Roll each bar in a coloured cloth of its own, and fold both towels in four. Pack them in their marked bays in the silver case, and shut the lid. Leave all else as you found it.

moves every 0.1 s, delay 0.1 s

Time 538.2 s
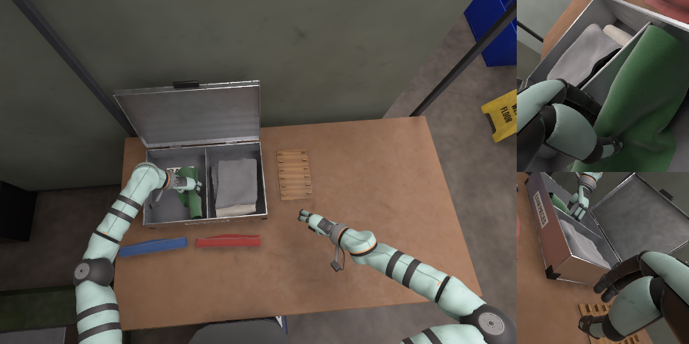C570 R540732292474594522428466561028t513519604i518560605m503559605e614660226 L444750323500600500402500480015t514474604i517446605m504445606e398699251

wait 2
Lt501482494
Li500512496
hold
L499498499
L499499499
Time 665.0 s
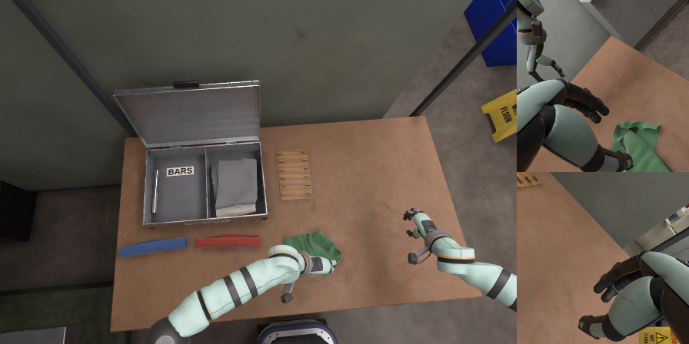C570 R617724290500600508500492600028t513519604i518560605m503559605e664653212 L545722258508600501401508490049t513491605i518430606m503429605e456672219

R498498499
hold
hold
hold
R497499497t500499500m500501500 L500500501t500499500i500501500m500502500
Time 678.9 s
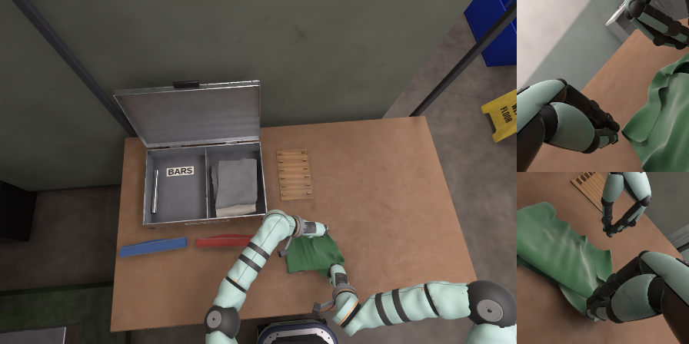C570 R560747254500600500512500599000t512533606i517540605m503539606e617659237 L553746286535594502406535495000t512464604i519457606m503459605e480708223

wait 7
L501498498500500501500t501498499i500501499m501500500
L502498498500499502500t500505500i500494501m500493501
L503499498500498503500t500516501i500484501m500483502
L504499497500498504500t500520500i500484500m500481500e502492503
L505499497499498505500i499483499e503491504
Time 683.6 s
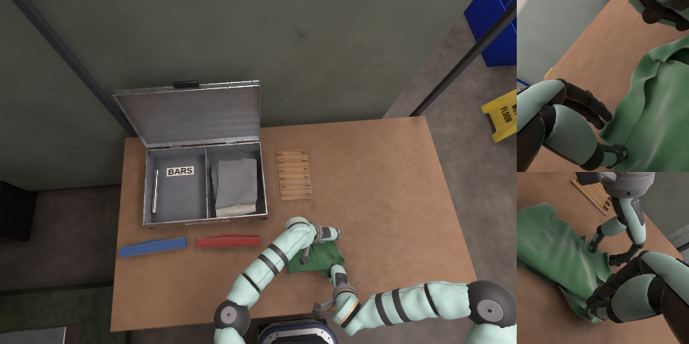C570 R560747254500600500512500599000t511534605i517540605m503539606e617659237 L561756284511599502402511482028t513481604i518440605m504440605e487704226

Lt500497500i500505500m500505500
Lt500497500i500506500m500505500
Lt500496500i500506500m500505500
Li500506500m500505500
Lt500496500i500506500m500505500
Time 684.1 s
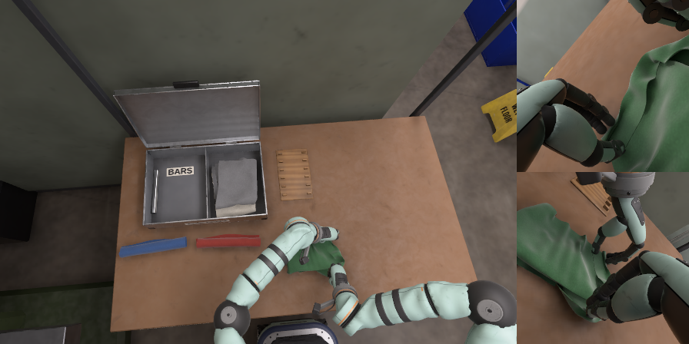C570 R560747254500600500512500599000t511534605i517540605m503539606e617659237 L561756284511599502402511482017t513477604i518448606m504447605e487704226

Lt500496500i500506500m500506500
Lt500496500i500506500m500506500
Lt500496500i500507499m500506500
Lt500496500i500507498m500506499
Lt500495500i500506498m500506499
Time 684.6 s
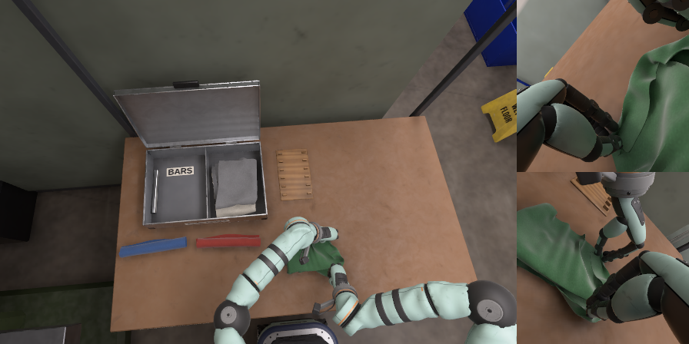C570 R560747254500600500512500599000t511534605i517540605m503539606e617659237 L561756284511599502402511482003t513472604i518456606m504455606e487704226

Lt499495500m500506499
Lt500495500
Lt500493500
Lt500492499
Lt500491499
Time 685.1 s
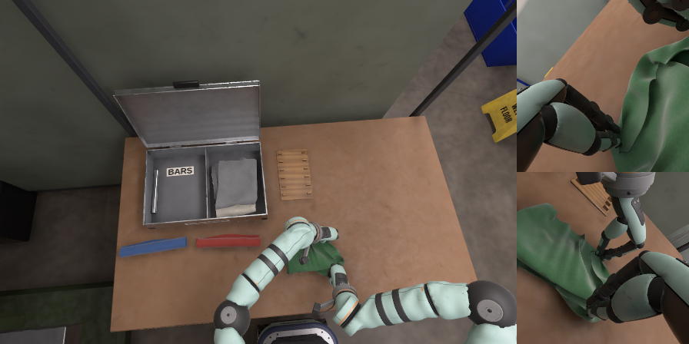C570 R560747254500600500512500599000t511534605i517540605m503539606e617659237 L561756284511599502402511482000t513468606i518461605m503460606e487704226

Lt500493498i499503499m500502499
Lt501490496i498507497m500503498
Lt502485495i498509496m501504498
hold
hold
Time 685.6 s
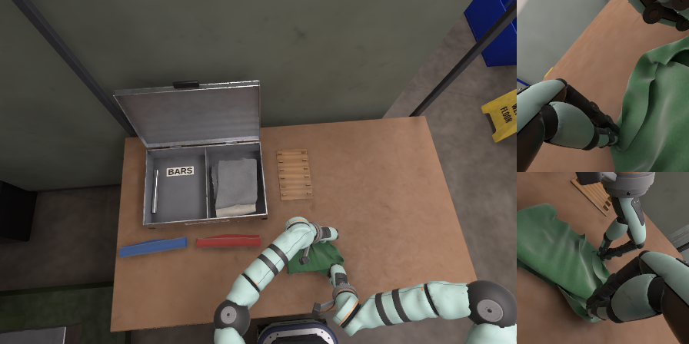C570 R560747254500600500512500599000t511534605i517540605m503539606e617659237 L561756284511599502402511482000t511465605i518460605m503462605e487704226

Lt502487496
hold
hold
hold
L501498498
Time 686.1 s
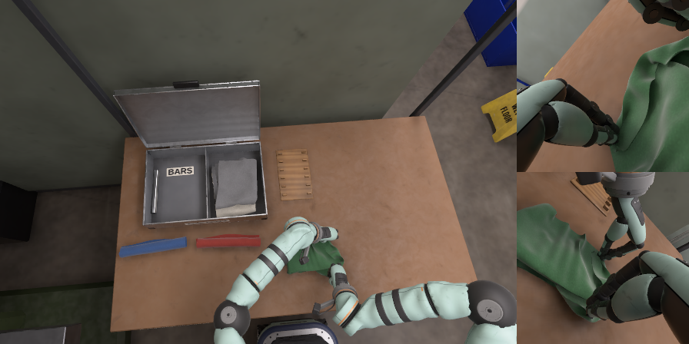C570 R560747254500600500512500599000t511534605i517540605m503539606e617659237 L561756284511599502402511482000t512464605i518460605m504461606e487704226

hold
hold
L500498499
hold
hold
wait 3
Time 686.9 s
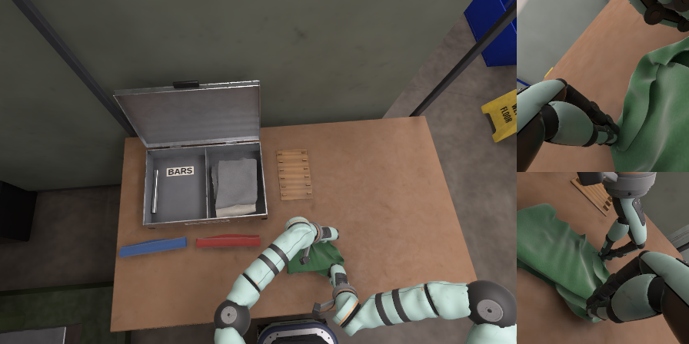C570 R560747254500600500512500599000t511534605i517540605m503539606e617659237 L561756284511599502402511482000t512464605i518460605m504461606e487704226

hold
hold
hold
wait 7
L499497499
L499495499
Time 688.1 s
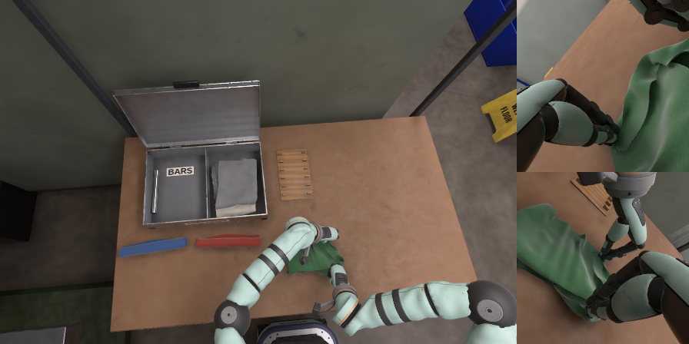C570 R560747254500600500512500599000t512534605i517540605m503539606e617659237 L561756284511599502402511482000t512463605i518460605m504461606e487704226

L499493499500499500500
L498491500500499499500
L497489501500499499500
L496487501500499499500
L496486500500499499500
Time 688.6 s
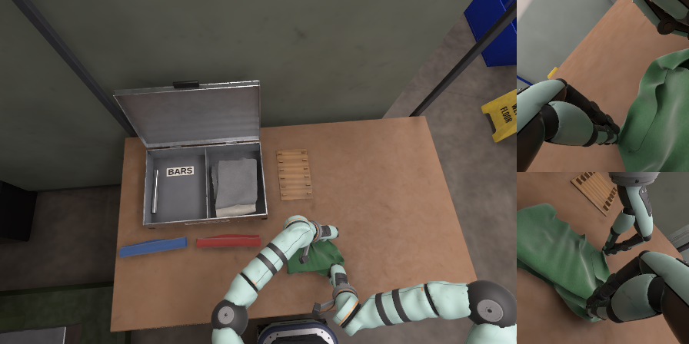C570 R560747254500600500512500599000t512534605i517540605m503539606e617659237 L560752285512599502403512481000t512463605i518460605m504461606e485702226

L497487500500499499500t501500499i500498500m499497499
L497488501500499499500
L498490500501499499500t501499499
L499492500t501496499i499502500m500499500
L499495500t501495498i499504499m500501500
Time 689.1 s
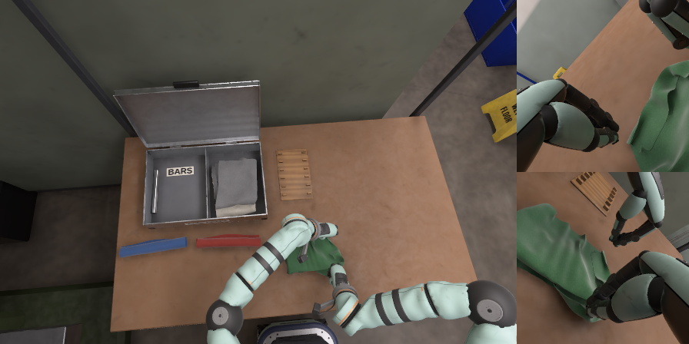C570 R560747254500600500512500599000t512534605i517540605m503539606e617659237 L558746286513599503403514479000t512464605i518457605m503459605e482700226

L499497499t501495499
Lt501497499i500503499m500501500
hold
Lt501498499i500501500
hold
Li500502499
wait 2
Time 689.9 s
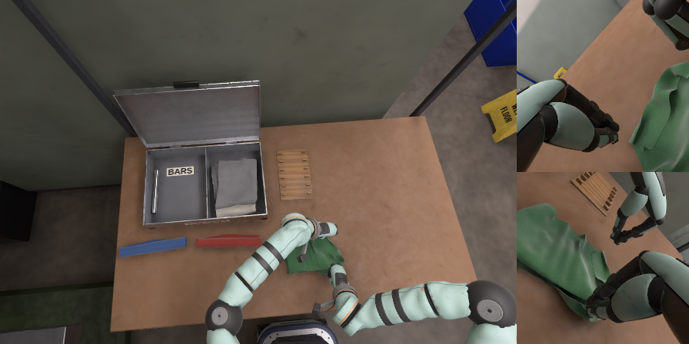C570 R560747254500600500512500599000t512534605i517540605m503538606e617659237 L558746286513599503403514479000t512464604i518457606m503459605e482699227

Lt501496499
Li499502499
hold
Lt500497499
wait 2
Li500502500
hold
Lt500498499
hold
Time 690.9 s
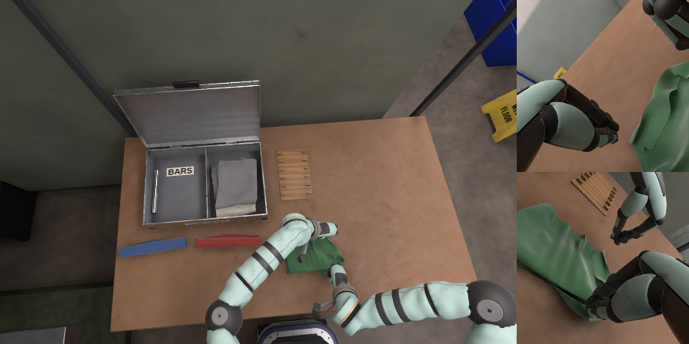C570 R560747254500600500512500599000t512534605i517540605m503538606e617659237 L558746286513599503403514479000t512463604i518457606m503459605e482699227

Lt500499499i500502499
hold
hold
hold
Li500499500
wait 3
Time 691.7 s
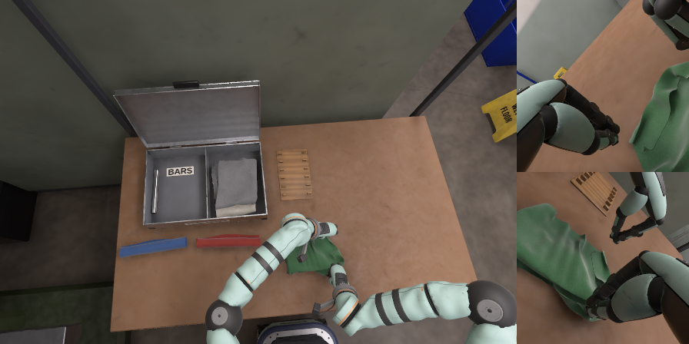C570 R560747254500600500512500599000t512534605i517540605m503538606e617659237 L558746286513599503403514479000t511465604i518460605m503459605e482699227

hold
hold
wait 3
Rt502511496 Li501498501
hold
Rt503514495i499490496m501496498 Lt500498499
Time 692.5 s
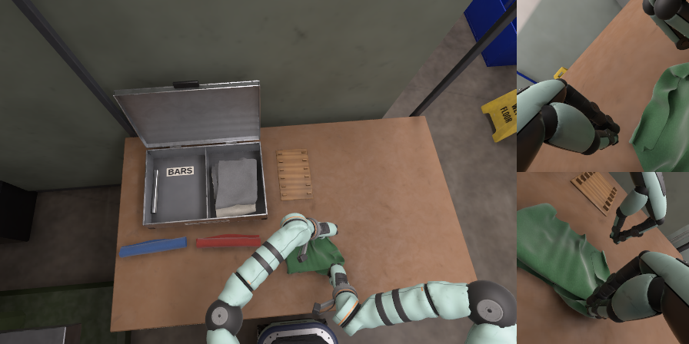C570 R560747254500600500512500599000t511536605i518541605m503537605e617659237 L558746286513599503403514479000t511465604i519458605m503459605e482699227

Rt504524488i498484492m501493495 L500499498t500505500i501494501m500494501e502497501
Rt506533481i497478487m502490493 L501500497499499501500t499516501i501485502m500486501
Ri496478487m501490493 L501501496499499503500t499523500i501479501m499479501
Rt506532481 L502503495499499504500i500480501m500485500
L502504494499498505500t500511499i499485498m500488499
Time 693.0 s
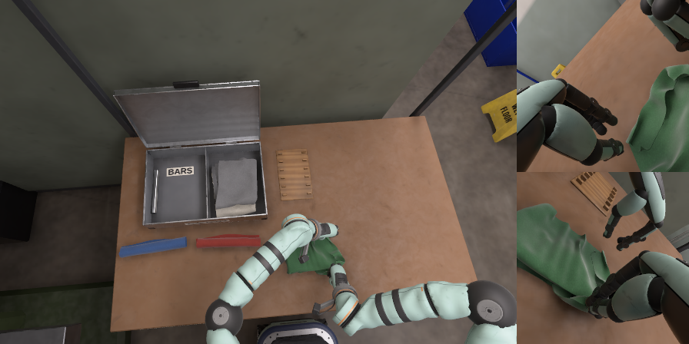C570 R560747254500600500512500599000t511537604i518540605m504537605e616659237 L558747285510599502403511478024t511480605i520444608m503444606e482698227

L502504494499497505500t501504500i499494498
L502504494499498505500i499498498
L502503494499499505500
L501502495499499503500
L501500497500499502500i499500500
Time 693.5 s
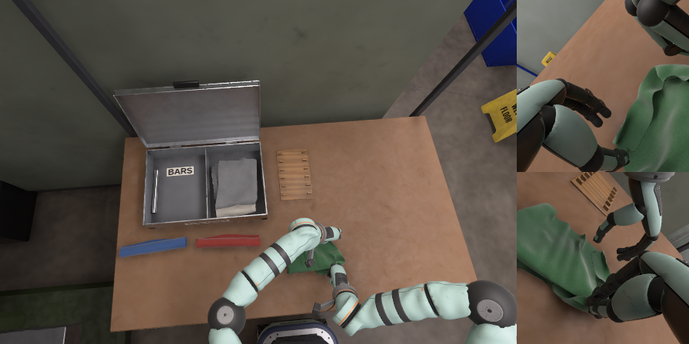C570 R560747254500600500512500599000t511537604i518540605m504537605e617659237 L559750282501600500403501474039t512487604i519434605m503436605e484696228

L500499498t501499500i499501500
hold
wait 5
L500499499
L500501498
L500502498
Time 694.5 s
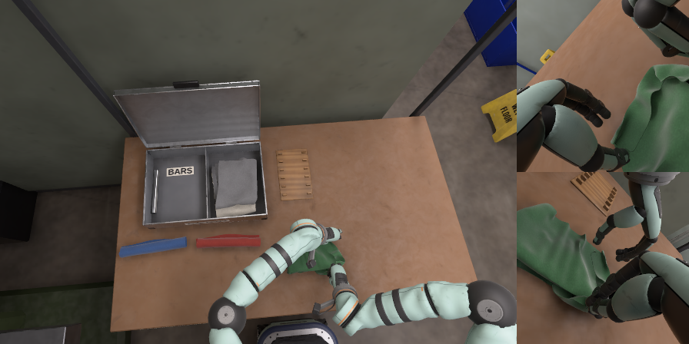C570 R560747254500600500512500599000t511537604i518540605m504537605e617659237 L559750282500600500404500474038t512486604i518435605m503436605e485695228

L500503498
L500505498
L500507498
L500508498
L500507498
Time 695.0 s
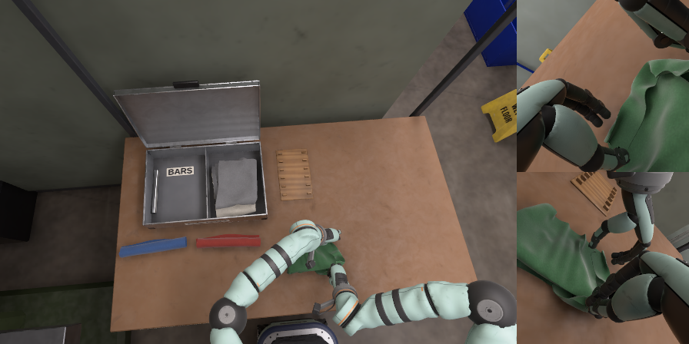C570 R560747254500600500512500599000t511537604i518540605m504537605e617659237 L559753282500600500404500474038t512486604i518435605m503436605e485697227

L500506498
L500505498
L500502499
L499501499
hold
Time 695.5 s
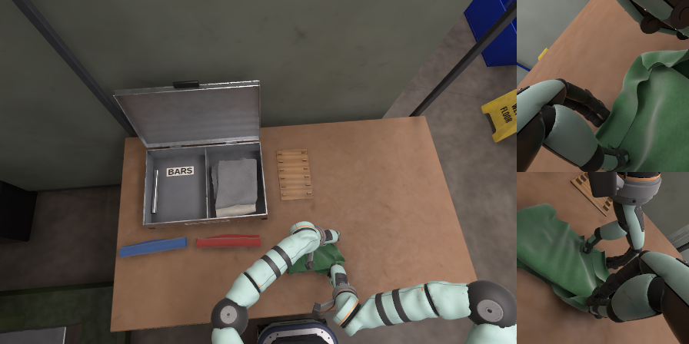C570 R560747254500600500512500599000t511537604i518540605m504537605e617659237 L559757282500600500404500474039t513487604i518435605m503436605e486699227

hold
Lt500498500i500503500m500502500
Lt500495500i500505500m500505500
hold
Li500505500m500504500
Lt500496500i500506500m500504500
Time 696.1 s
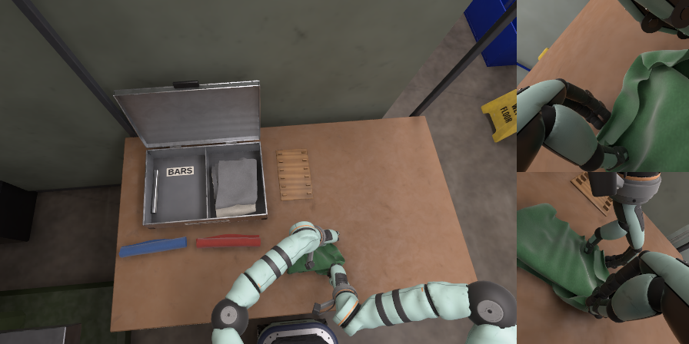C570 R560747254500600500512500599000t511537604i518540605m504537605e617659237 L559757282500600500404500474032t513484604i518438606m503440605e486700227

Lt500496500i500506500m500504500
Lt500496500i500506499m500504500
Lt500496500i500507499m500505500
Lt500496500i500507499
Lt500496500i500504500m500505500
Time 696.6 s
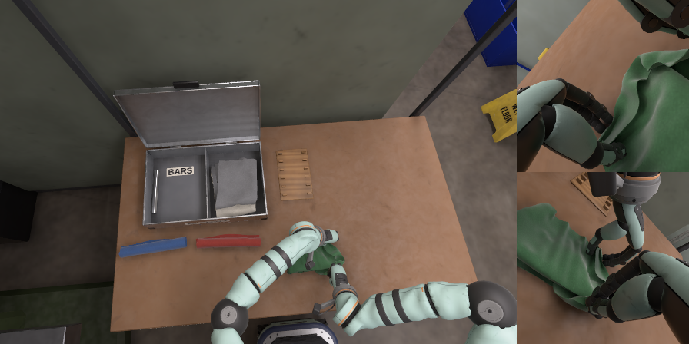C570 R560747254500600500512500599000t511537604i518540605m504537605e617659237 L559757282500600500404500474022t513480604i518445605m503446605e486700227

Lt500496500i500504500m500505500
Lt500495500i500504500m500505500
Lt500495500i500504500m500505500
Lt500494500i500504500m500505500
Lt500494500i500504500m500505500
